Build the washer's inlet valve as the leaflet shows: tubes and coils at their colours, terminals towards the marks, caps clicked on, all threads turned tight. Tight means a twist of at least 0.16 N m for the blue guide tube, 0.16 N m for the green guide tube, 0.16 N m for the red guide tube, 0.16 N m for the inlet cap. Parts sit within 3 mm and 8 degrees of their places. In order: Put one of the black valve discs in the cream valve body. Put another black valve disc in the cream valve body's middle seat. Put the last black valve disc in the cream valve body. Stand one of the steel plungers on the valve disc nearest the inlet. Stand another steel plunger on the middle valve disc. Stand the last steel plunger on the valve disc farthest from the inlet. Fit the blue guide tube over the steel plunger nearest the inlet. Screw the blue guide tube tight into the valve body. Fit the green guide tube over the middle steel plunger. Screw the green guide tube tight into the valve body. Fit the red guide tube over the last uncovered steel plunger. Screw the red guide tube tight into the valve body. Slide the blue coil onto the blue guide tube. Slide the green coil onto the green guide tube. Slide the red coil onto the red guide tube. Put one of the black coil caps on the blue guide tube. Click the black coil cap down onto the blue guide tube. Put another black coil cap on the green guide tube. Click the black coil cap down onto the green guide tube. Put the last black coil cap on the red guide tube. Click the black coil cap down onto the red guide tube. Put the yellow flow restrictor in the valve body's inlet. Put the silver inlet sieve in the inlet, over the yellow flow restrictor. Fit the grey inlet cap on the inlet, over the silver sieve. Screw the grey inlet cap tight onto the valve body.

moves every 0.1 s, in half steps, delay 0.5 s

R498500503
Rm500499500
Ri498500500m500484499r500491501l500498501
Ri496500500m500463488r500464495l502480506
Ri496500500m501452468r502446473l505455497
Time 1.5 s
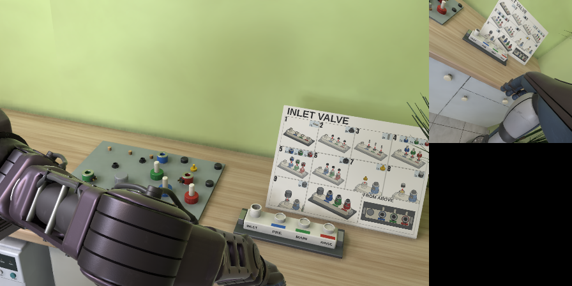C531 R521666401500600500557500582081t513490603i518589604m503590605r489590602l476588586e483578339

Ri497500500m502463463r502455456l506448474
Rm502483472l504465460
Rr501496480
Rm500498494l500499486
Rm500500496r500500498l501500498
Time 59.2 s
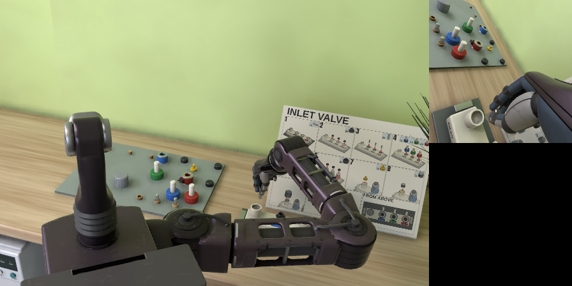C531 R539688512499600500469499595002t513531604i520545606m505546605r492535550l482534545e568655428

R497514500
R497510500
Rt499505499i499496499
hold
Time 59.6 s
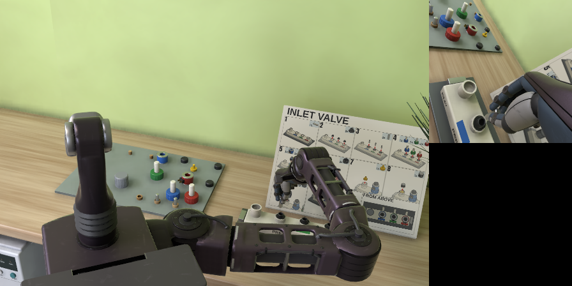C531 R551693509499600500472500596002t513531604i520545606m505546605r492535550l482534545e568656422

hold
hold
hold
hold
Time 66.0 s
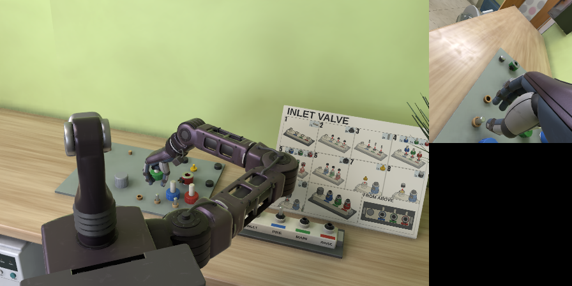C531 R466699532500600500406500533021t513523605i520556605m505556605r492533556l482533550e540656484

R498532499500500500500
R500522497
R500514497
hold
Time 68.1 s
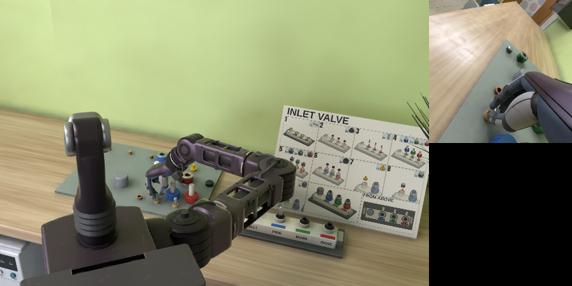C531 R466710532500600500406500535003t512531605i520547606m505547605r492533555l482533550e540660485

R557446482500524500500
R580452474500528500500i499496498r499501499l500501499
R594458472500530500500
R598466470500530500500
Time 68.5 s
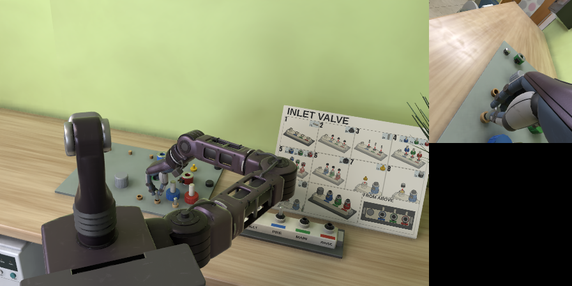C531 R467706532500600500407500536002t513533604i520549606m505547605r492533552l482533547e540660484

R598472470498530499500
R601476470498530499500
R601480470498530499500
R600484471500530500500
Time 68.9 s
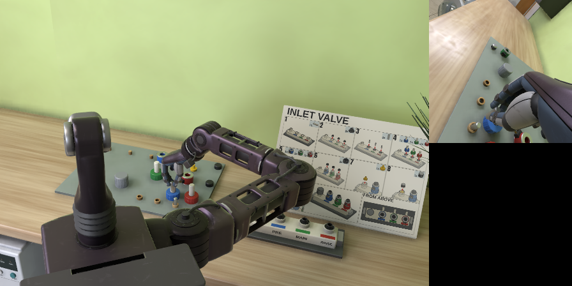C531 R480696528500600500414500551002t513533604i520548605m505547605r492534551l482534546e549656476

R602486472500530500500e530504418
R603488471498530499500e524506423
R603490471498530499500e516508423
R603492471498530499500e511506427
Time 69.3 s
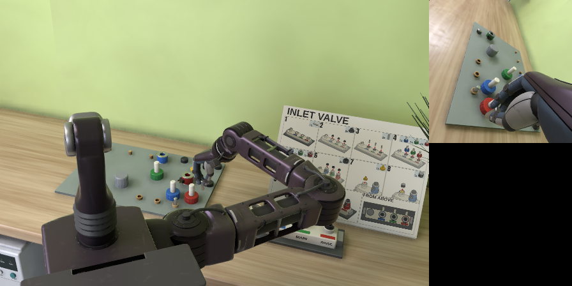C531 R501690522499600500428500569002t513533604i520548605m505547605r491534550l482534546e560655459

R603494471500530497500e508506431
R602496472501530498500e504504436
R602500472500530500500e502502442
R597504472498530499500e499504450
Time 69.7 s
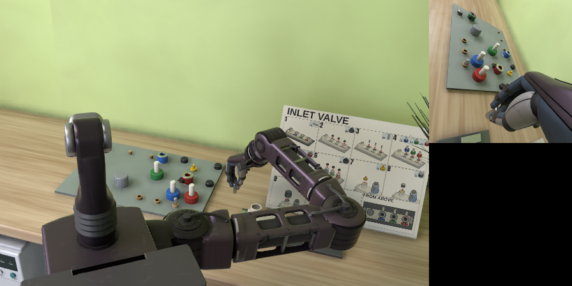C531 R523688516499600500444500583002t513533604i520548605m505547605r491534550l482534546e567655442

R586510476498526499500
R571516480500522497500
R547522487500516497500
R527528493500512500500
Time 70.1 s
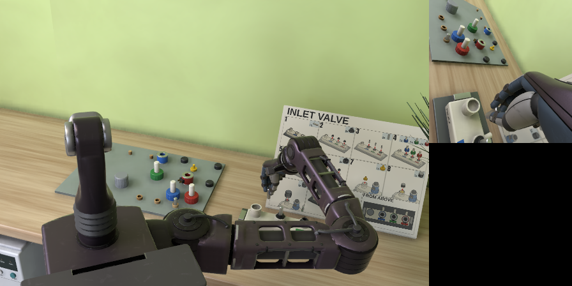C531 R545687510499600500464499593002t513533604i520548605m505547605r491534550l482534546e568656427

R511526498500506500500
R502520501
R497512500
R496508499
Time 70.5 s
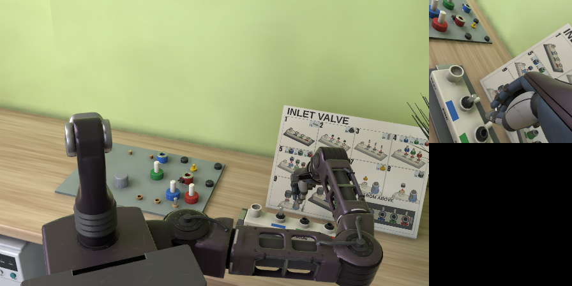C531 R562689505500600500481500598002t513533604i520548605m505547605r491534550l482534546e568657418

R496504499
R497502500
hold
Rt500505499m500497498r500501499l500500499
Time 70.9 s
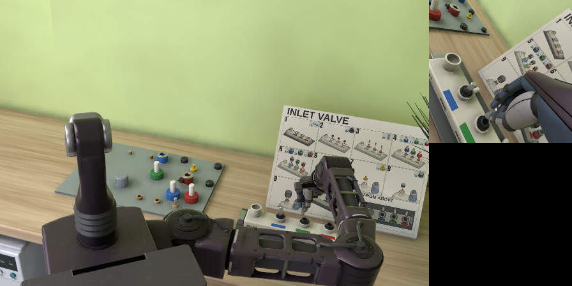C531 R565694505500600500484500599002t513533604i520548605m505547605r491534550l482534546e568657416

hold
hold
R496498502
R495498504
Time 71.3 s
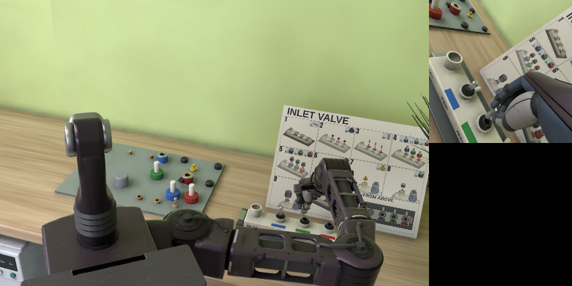C531 R565695504500600500484500599002t513533604i520548605m505547605r491534550l482534546e568657416

hold
hold
R497500500
hold
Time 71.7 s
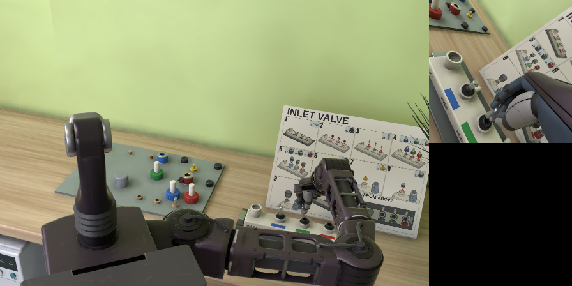C531 R565695505500600500484500599002t513532605i520548605m505547605r491535550l482534545e568657416

R501502498
R507504497
R510506497
R507506497
R502506497
R498506499
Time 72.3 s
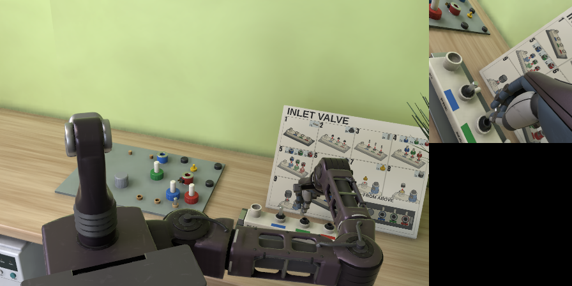C531 R565695505500600500484500599002t513532605i520548605m505547605r491535549l482534545e568657416

R497506500
R499504502
R499504502t501506498i500497500
R497506500
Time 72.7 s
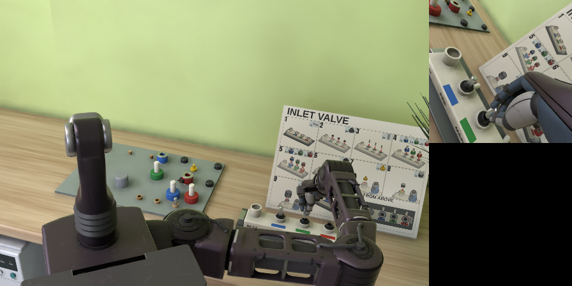C531 R567697504500600500484500599002t513532605i520548605m505547605r491535549l482534545e568658416

hold
R497502500
hold
hold
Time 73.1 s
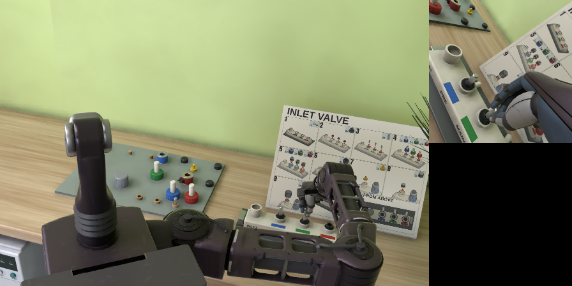C531 R567698504500600500484500599002t513532605i520548605m505547605r491535549l482534545e568658415

hold
R497502500t500503499i499498499m500499500
R497502500500502500500t499500500i500499500m500499500
R497502500t500498500i500502500m500502500
Rt500496500i500505500m500505500
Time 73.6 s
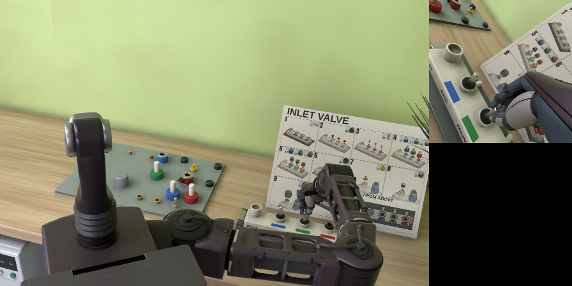C531 R567699504500600500484500599002t513533605i521548606m505546605r491535549l482534545e568658415

Rt500491500i500509500m500510500r500500501l500500501
Ri499507499m500510500r500500502l500500502
R497496500i499504500m500505501l500500503
R497490500500502500500i499500500
R494476501i500499500m500499500r500500502e500502500
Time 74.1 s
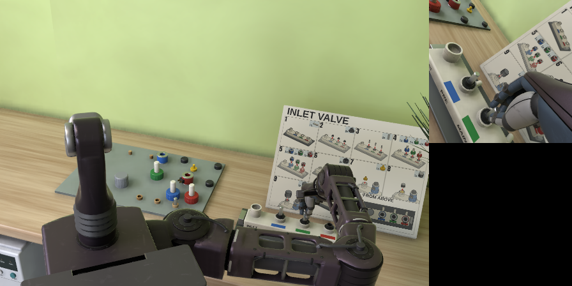C531 R567699504500600500485500599004t513531605i521549606m505547605r491535549l482534545e568658415

R489464502l500500501e500500503
R463462510500502500500l500500501e502492511
R434470519498504499500r500500502e502488524
R410478526498506499500e504488532
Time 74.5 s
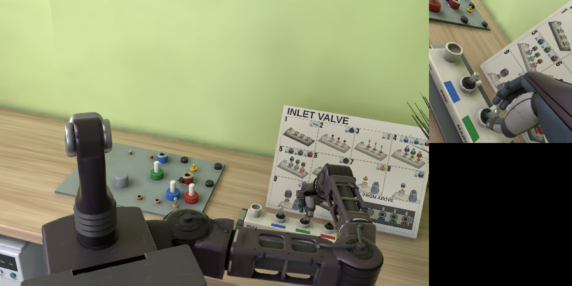C531 R567699504500600500485500599021t513523605i520557606m505557605r491535551l482534547e568658415

R392482530500508500500e503488544
R386488531500508500500r500499501l501500501e503492554
R386494531500508500500e499494569
R383496531500508500500e494496582
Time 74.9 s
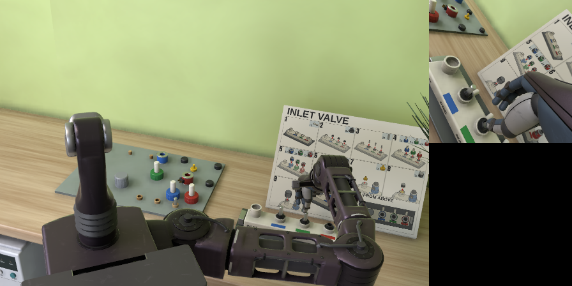C531 R562693505499600500487500599020t513523605i520556605m505556605r492535553l481534548e568657416

R383500531500508500500l500499500
R383502531502508501500l500499500
R383504531502508501500
R393506528500508500500l500499501
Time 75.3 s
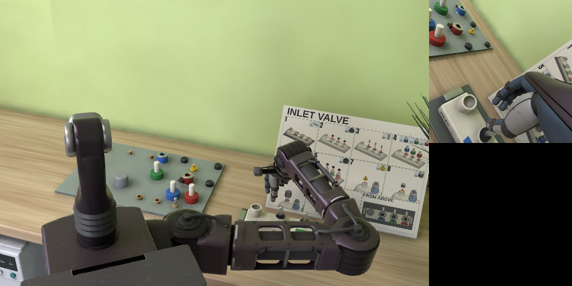C531 R541689511500600500492500600020t513523605i520556605m505556605r492534555l482534549e568655425

R400508526499508502500
R412510523499506502500
R424508519500504500500
R437508516501504498500
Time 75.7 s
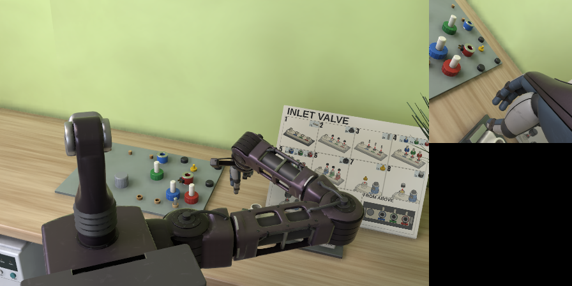C531 R517690518500600500498500600020t513523605i520556605m505556605r492534555l482533549e566654444

R439508515503504500500e460456548
R432518515500504500500e451460554
R434522516500506500500e447468553
R452530512e457478538
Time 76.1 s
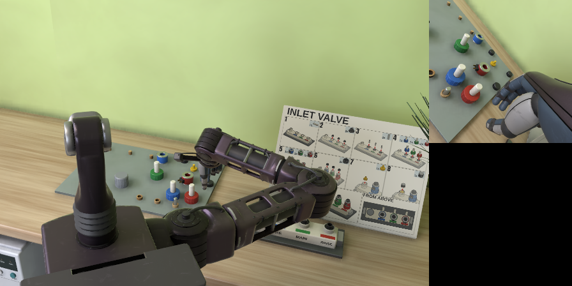C531 R497692523500600499503501600020t513523605i520556605m505556605r492534555l482532550e557655465

R471528506e472482522
R488518499
hold
hold
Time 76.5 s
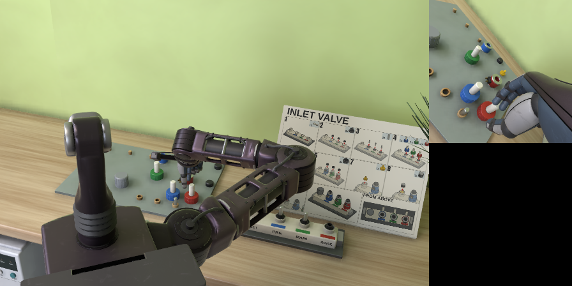C531 R484694527500600500506500600020t513523605i520556605m505556605r492534555l482532550e548647477

hold
hold
hold
R500498497
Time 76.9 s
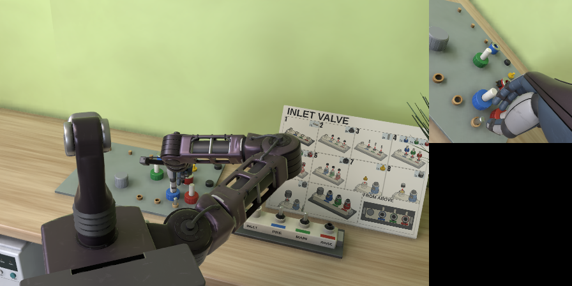C531 R479699528500600500508500600020t513523605i520556605m505556605r492534555l482532550e541644483

hold
R500500497
R500500497
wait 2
R498504499
R497514500
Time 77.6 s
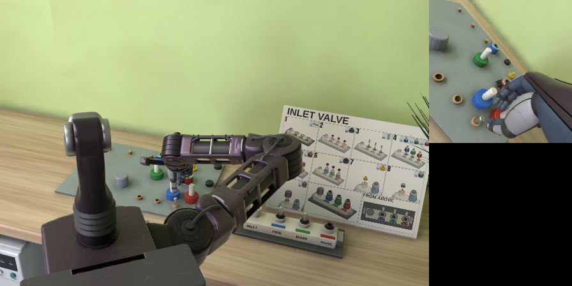C531 R479699528500600500508500600020t513523605i520556605m505556605r492534555l482532550e541644483

R497526500
R498536499
R498538499
R498534499
R498526499
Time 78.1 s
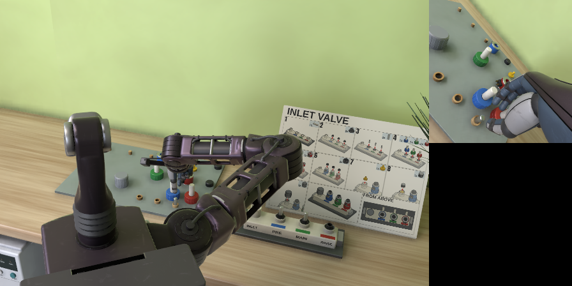C531 R480700528500600500508500600020t513523605i520556605m505556605r492534555l482532550e541644482

R498518499
R498510499
hold
hold
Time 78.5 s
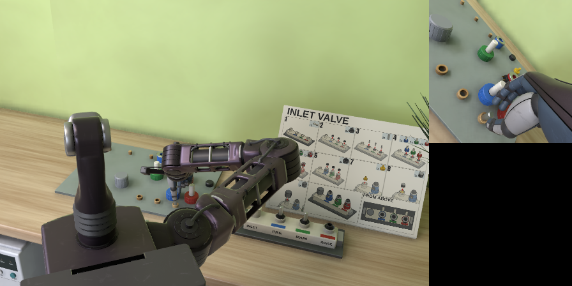C531 R479707528500600500508500600020t513523605i520556605m505556605r492534555l482532550e541646484

R500498497500502500500t500502500i500498500
Rt500506500i500495500m500496501
Ri500495500
Rt500506500i500494500m500495500
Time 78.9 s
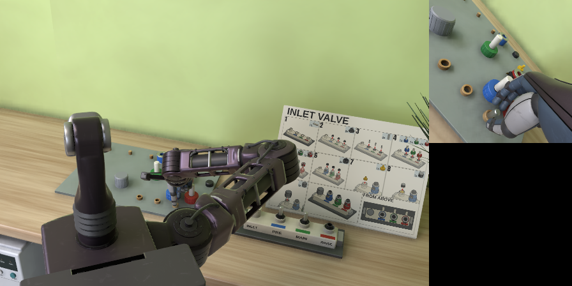C531 R479711528500600500508500600020t513523605i520556605m505556605r492534555l482532550e540648484

Rt500506500i500494500m500494500
R497500498500502500500t500505500i500494500m500494500
Rt500506500i500494500m500494500
R498498499t500502499i499498499m500498499
Rt500507497i499497498m500498498l501501499
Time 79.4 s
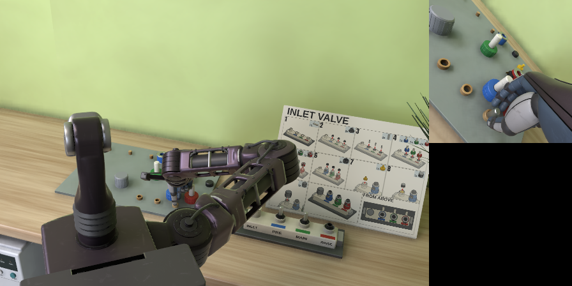C531 R479711528500600500509500600013t513527605i520552606m505553606r492534555l482532550e540648484

R498500499500502500500t501508496m500497497r500500498l501500498
R498498499t501509497i499496499m500496498
R498484499t501507498r500500497l500500498
R501468498500498500500l500500498
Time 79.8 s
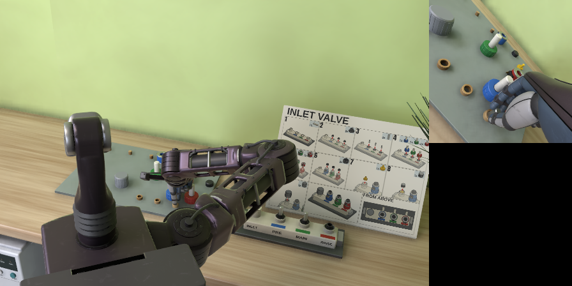C531 R479711528500600500510500600003t513531605i521546606m505548606r492534555l482532550e540648484

R515454493500492500500e525484476
R535446489500484500500t500507498r500500498l500501498
R562446479500478500500
R584452472500474500500
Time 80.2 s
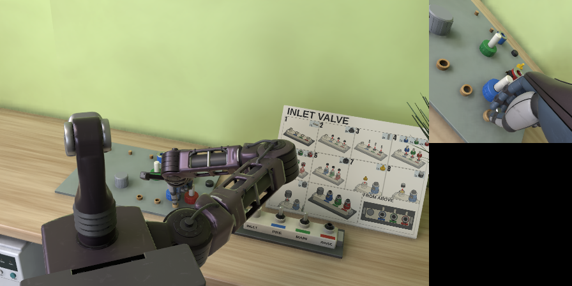C531 R479711528500600500510500599002t513533604i521546605m505548605r492534554l482533549e540648485

R598460470500472500500
R603466471500470500500r500501499
R604474469501470498500
R604478469500470497500
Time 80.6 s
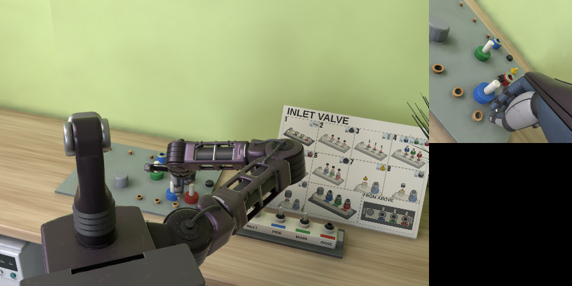C531 R483702528500600500505500600002t513532605i520546606m505547605r492534552l482533547e545646480

R604482469498470499500
R606484470498470499500e518526417
R606488470501470498500e513502428
R607488472500470497500e510488438
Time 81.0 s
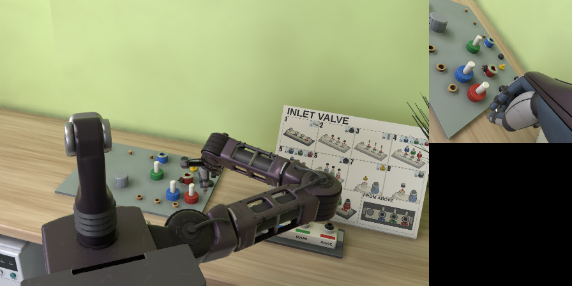C531 R502693522499600500485500599002t513532605i520546606m505547605r492534550l482534546e561655459

R606490470500470497500e508480449
R606492470498472499500e505472462
R606496470500472500500e504468471
R606498470501470498500e503462485
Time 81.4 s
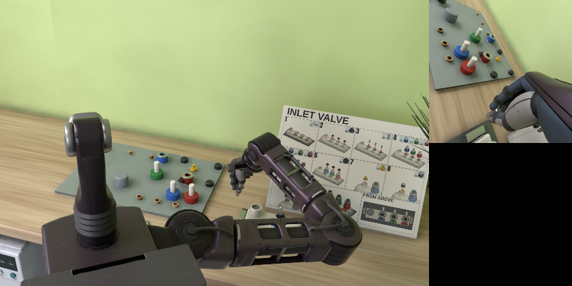C531 R524690516499600500464500593002t513532605i520546606m505547605r492535550l482534546e566665439

R606502470500470497500e502462497
R602506472500472497500
R589510476500474497500
R574516480500476497500e496442529
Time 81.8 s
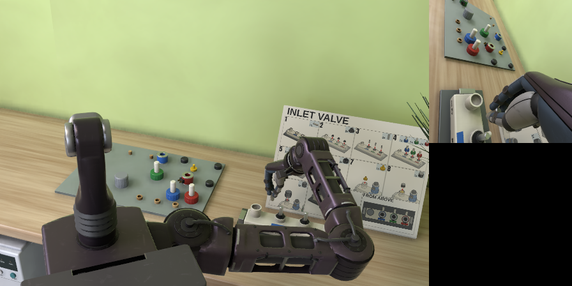C531 R547688509500600500446500584002t513532605i520546606m505547605r492535550l482534546e568662428

R552524486500482497500e494448528
R527530493500490497500e497478525
R510528497e500496517
R501522498
